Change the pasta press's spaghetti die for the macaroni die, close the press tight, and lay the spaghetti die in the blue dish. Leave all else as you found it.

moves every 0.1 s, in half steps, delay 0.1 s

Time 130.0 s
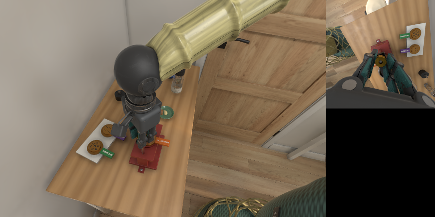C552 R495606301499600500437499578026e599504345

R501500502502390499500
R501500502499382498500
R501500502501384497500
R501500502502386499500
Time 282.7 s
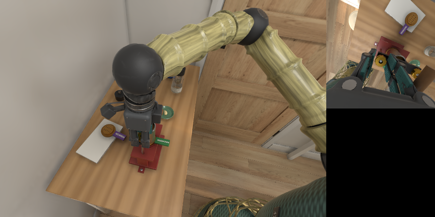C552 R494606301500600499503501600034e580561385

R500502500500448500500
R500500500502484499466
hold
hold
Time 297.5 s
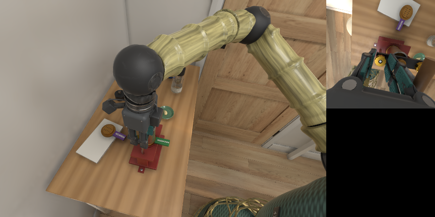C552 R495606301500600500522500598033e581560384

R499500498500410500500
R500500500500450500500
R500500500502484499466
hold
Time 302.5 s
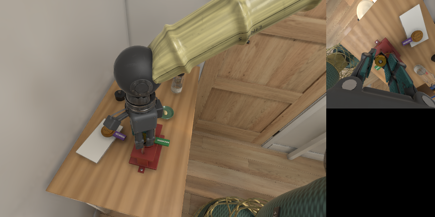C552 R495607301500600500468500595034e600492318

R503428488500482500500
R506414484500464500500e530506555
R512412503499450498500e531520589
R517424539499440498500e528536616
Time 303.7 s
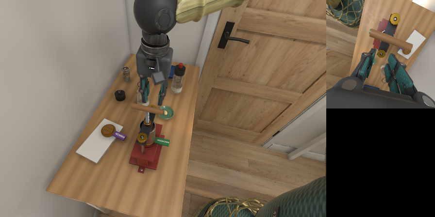C552 R501595329501600500401501514034e613512366

R502524499
hold
hold
hold
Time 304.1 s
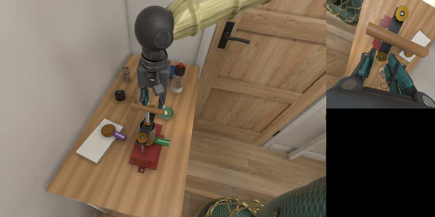C552 R501601329501600500401501512034e612514367

R498508496
R496516495498500501500
R496522495
R497524497
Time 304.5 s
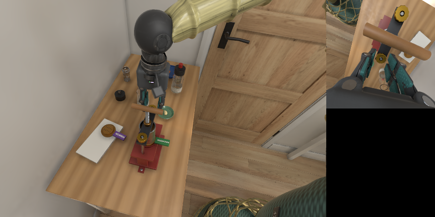C552 R501604329500600499401500512034e611515368

R499518498
R499512498
hold
hold
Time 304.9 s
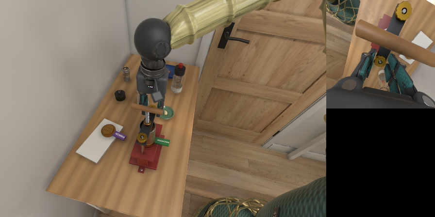C552 R501607328500600499401500512034e610516368

R502500499500500500465
hold
R500500500
hold
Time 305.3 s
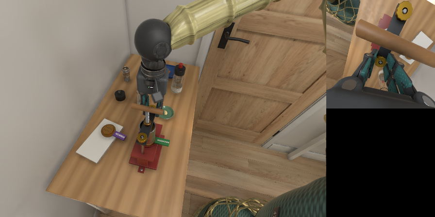C552 R501607328500600499401500512027e610516368

hold
hold
R499500498500548500500
R499500498500586500500
R499498498500566500500
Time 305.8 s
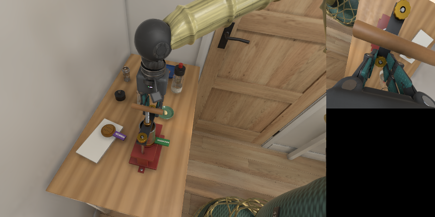C552 R501608328500600499403501524026e610514366

R499498498500526500500
hold
hold
hold
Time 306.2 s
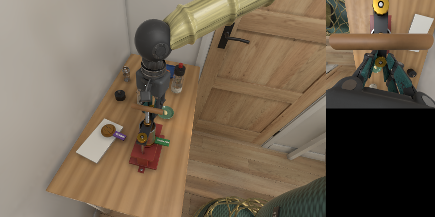C552 R501608328500600499413500549026e610510362

R499498498500506500510
R499498498500506500509
hold
hold
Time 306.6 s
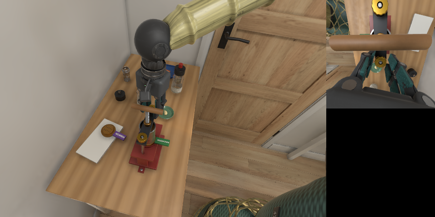C552 R501607328500600499414500551035e610510361

hold
hold
hold
R502478499
R503452501
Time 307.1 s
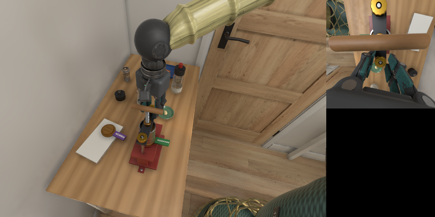C552 R501607328500600499414500552035e610510361

R507426501
R511412500
R523404492
R537408480e548482495
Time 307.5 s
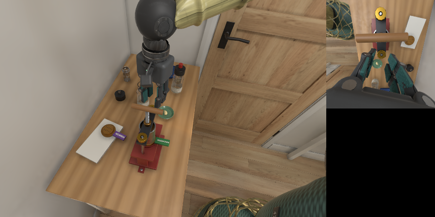C552 R502593329500600499414500552035e616506359

R549430466e545498518
R553456460500500500540e539504520
R543480464499500498540
R529492472499500498540
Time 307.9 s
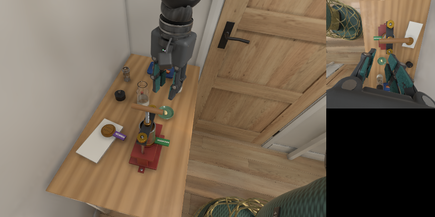C552 R510578324499600499414500552035e626504361

R513500484499500498529
R503502497
hold
hold
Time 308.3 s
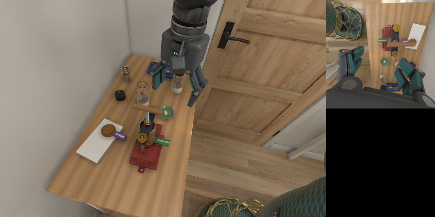C552 R516576319500600499414501552090e628504361

hold
hold
hold
hold
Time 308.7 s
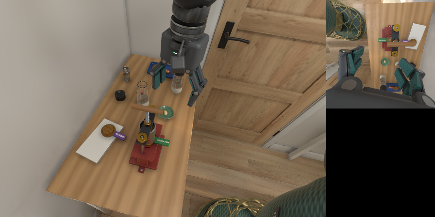C552 R516576319500600499414501552090e628504361

hold
hold
hold
hold
